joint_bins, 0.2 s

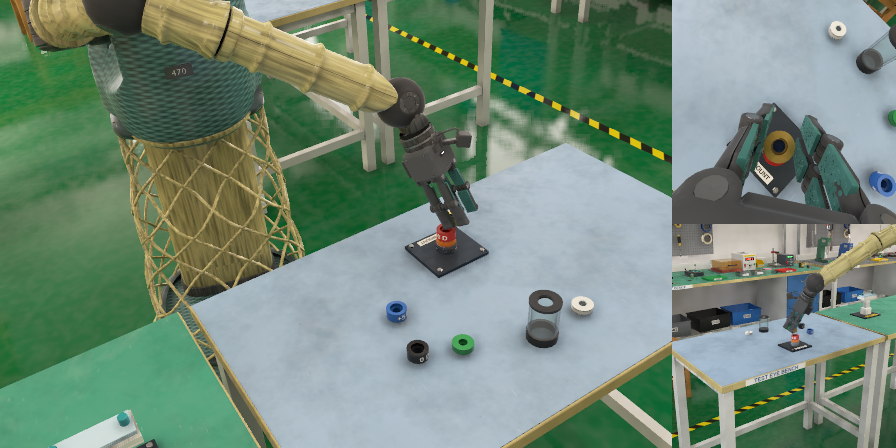R joints 110 -15 58 82 93 39 54, 692 438 102, 32 34 -89, 73 -69 0, 35. Torso joints 638. Base. Camera 1663 18 852, -79 16 -59, 26 96 -9

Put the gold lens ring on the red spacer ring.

130 129 126 133 126 125 133 58 127 128 128 128
